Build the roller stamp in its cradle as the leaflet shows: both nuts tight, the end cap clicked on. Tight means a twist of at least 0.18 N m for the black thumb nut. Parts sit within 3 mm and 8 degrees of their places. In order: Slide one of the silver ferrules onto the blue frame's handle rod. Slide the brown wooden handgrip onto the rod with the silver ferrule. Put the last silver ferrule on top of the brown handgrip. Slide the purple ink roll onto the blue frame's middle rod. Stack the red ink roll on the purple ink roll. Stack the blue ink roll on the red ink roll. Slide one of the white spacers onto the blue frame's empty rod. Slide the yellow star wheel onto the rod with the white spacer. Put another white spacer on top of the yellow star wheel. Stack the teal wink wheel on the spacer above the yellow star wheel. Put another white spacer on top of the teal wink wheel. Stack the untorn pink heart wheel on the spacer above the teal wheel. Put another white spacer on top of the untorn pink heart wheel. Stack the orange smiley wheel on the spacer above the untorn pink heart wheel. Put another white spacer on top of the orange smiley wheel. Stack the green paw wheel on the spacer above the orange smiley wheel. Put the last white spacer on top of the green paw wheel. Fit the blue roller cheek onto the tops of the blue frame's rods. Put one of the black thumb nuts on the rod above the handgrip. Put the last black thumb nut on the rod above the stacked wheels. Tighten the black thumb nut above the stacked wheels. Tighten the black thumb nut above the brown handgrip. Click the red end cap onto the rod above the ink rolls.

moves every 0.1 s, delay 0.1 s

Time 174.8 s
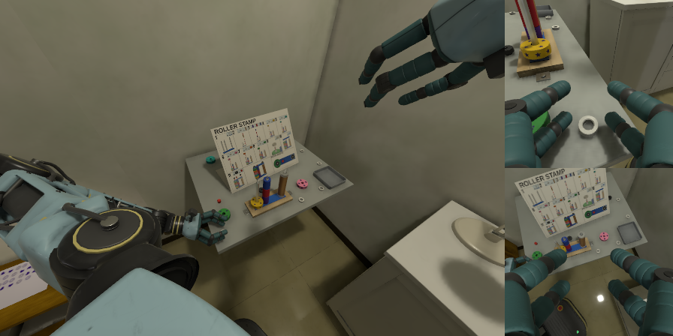C542 R548520321490576565599500515042t519471631i519529631m481529631r481472631e589512226 L470644334593534511512500401035t519526631i519474631m481474631r481526631e394556306 E540541

hold
hold
Lt500494500i500505500m500505500r500495500
hold
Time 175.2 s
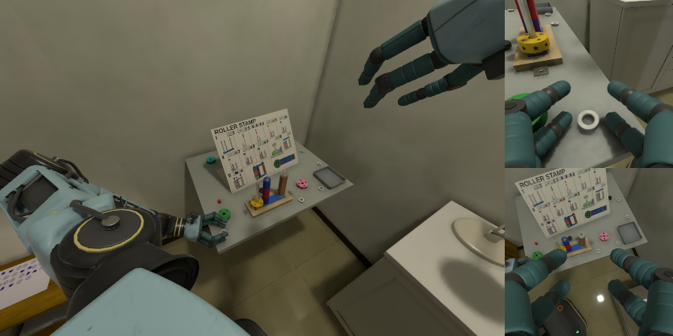C542 R548520321490575565599500515042t519471631i519529631m481529631r481472631e589512227 L471647334594533511512500401035t519526631i519474631m481474631r481526631e396558310 E540541

Lt500494500i500505500
Lt500495500i500505500m500506500r500495500
Li500505500m500507499r500494500
Lr500499500
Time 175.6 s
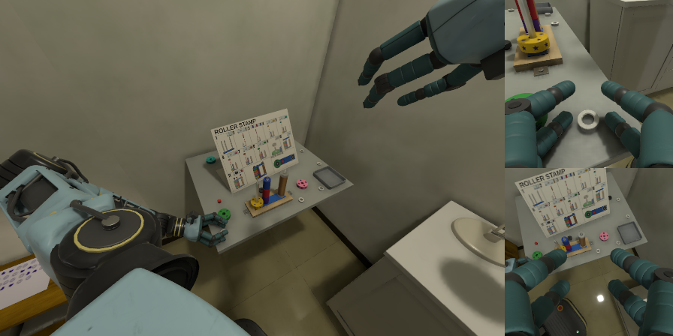C542 R548520321490575565599500515042t519471631i519529631m481529631r481472631e589512227 L470647334594534511512500401023t519519631i519479631m481475632r481525631e396558310 E540541

Lm500507499
Lt500498499i500502499m500504499r500496499
L500498499t500494498i500509497m500511497r500488497
Re500501500 L500490499t500489495i500516493m500519493r500480493e497491494
L500481499t500486494i500521490m500524490r500474490e496484491
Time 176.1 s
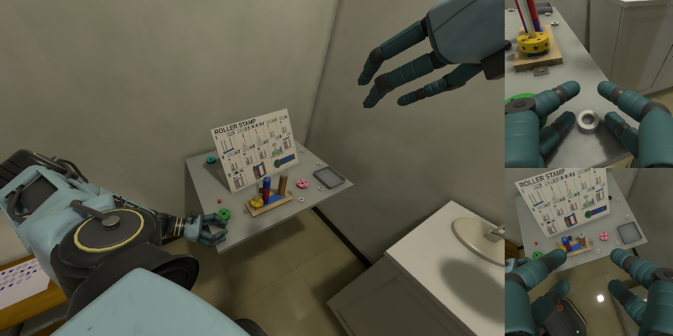C542 R548520321490575565599500515042t519471631i519529631m481529631r481472631e589512227 L470647334593534511512500401014t519515631i519485630m481479631r481524631e396557310 E540541

L500476498t500505501i500494502m500499501r500498501e495481489
L500480498t500509504i500488505m500499502r500499502e496484491
L500488498e498491495
Lr500497501e500495500
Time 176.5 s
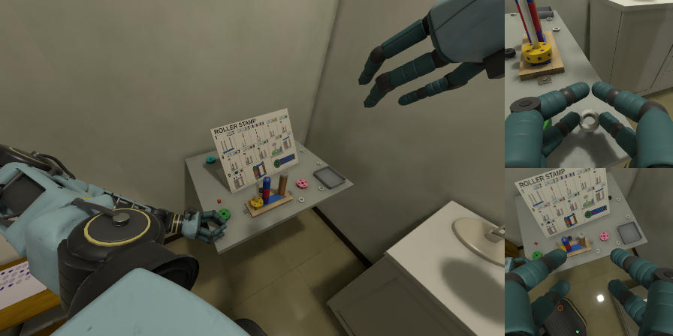C542 R548520321490576565599500515042t519471631i519529631m481529631r481472631e589512226 L470640334593535512512500401007t519513630i519490629m481482631r481518631e394552306 E540541

hold
hold
Lm500503499
Lr500497499
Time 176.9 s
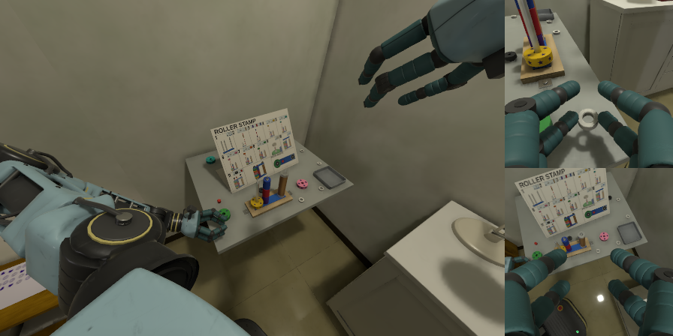C542 R548520321490576565599500515042t519471631i519529631m481529631r481472631e589512226 L470639334593534511512500401017t519516631i519483631m481481632r481518632e394551306 E540541

L504493502
L509482509m500504499
L516469517
L522459523
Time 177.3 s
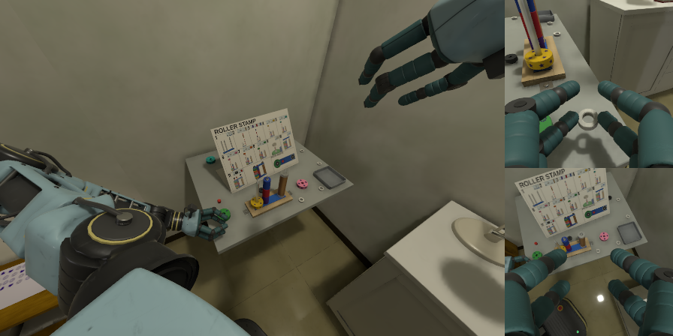C542 R548520321490576565599500515042t519471631i519529631m481529631r481472631e589512226 L472637335593534511512500401017t519516631i519483631m481482632r481517632e394550306 E540541

L527452527m500504498r500497498
L529449529m500505498r500496498
L531449530
L533451530
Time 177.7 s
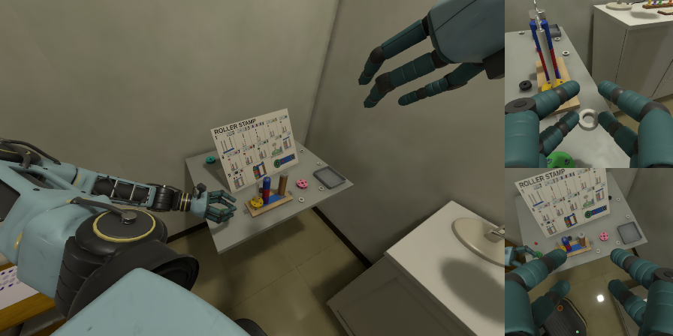C542 R548520321490576565599500515042t519471631i519529631m481529631r481472631e589512226 L480622344593535511512500401017t519516631i519483631m481482631r481518631e394544304 E540541

L536454531
L540458531
L540467530m500505498e510509522
L536480526r500495498
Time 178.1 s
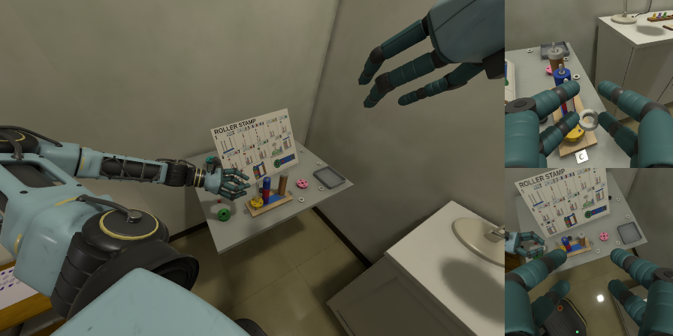C542 R548520321490576565599500515042t519471631i519529631m481529631r481472631e589512226 L492606355593535511512500401017t519516631i519483631m481482631r481518631e396541307 E540541

L527491519
L515497510
hold
L501499499m500506499
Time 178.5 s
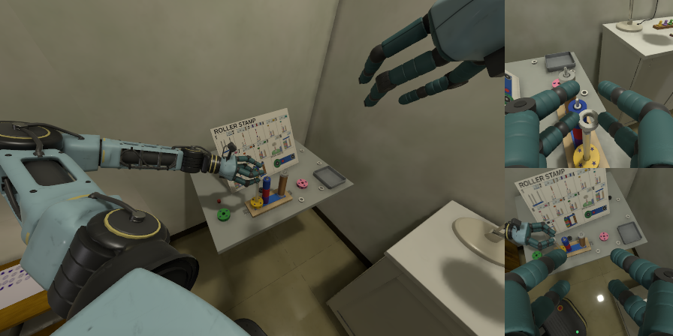C542 R547520321490576565599500515042t519471631i519529631m481529631r481472631e589512226 L502601362593534511512500401017t519516631i519483631m481483631r481517631e399545314 E540541

hold
Lr500494499
Lm500506498
L500501499
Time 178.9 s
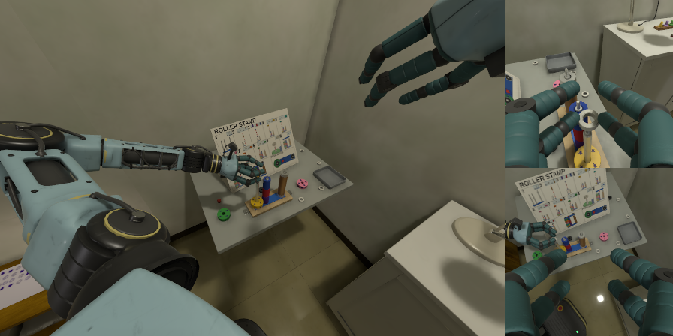C542 R547520321490575565599500515042t519471631i519529631m481529631r481472631e589512226 L503601363593534511512500401017t519516631i519483631m481483631r481517631e399545314 E540541

L499507499r500494498
L498514499m500506498
L499519499
L499521499
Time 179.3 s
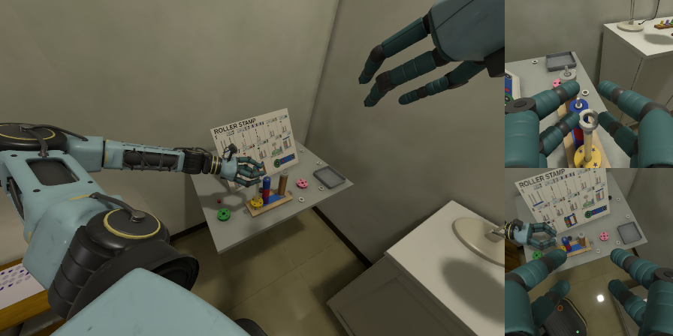C542 R547520321490576565599500515042t519471631i519529631m481529631r481472631e589512226 L502603363593534511512500401017t519516631i519483631m481483631r481517631e399546315 E540541

L500522499m500507498
L500524498r500493498
L500531498
L500539498
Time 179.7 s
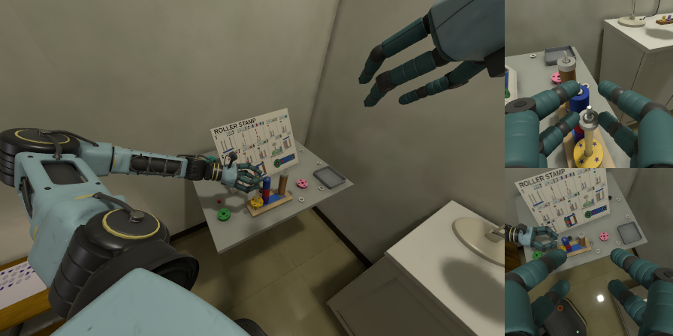C542 R547520321490576565599500515042t519471631i519529631m481529631r481472631e589512226 L502611363593534511512500401017t519516631i519483631m481483631r481517631e401550317 E540541

L500546499
L500549499500499501500
L500545498
L500537498t500506500i500495500m500502498r500498498
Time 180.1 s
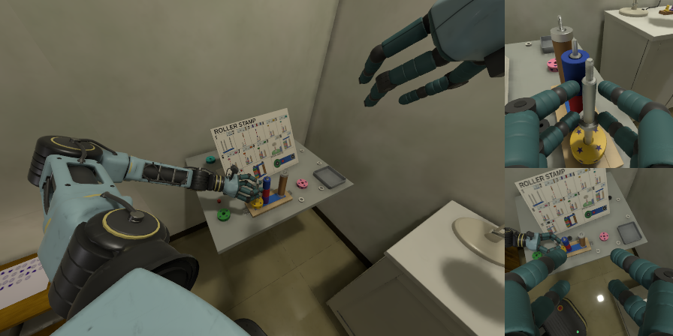C542 R547520321490576565599500515042t519471631i519529631m481529631r481472631e589512226 L502626363594534511512500401017t519516631i519483631m481483631r481517631e404557322 E540541

L500522498t500508500i500493500m500498498r500502498
Lm500497498r500503498
Li500496500m500497499r500503499
L500500499m500496500r500504500
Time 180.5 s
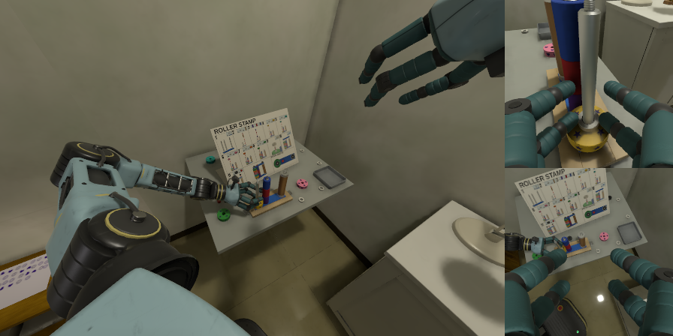C542 R547520321490576565599500515042t519471631i519529631m481529631r481472631e589512226 L502636363593534512512500401029t519523631i519478631m481481630r481519630e407562325 E540541

Lm500496501r500504501
hold
Lm500498501r500502501
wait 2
L490493498
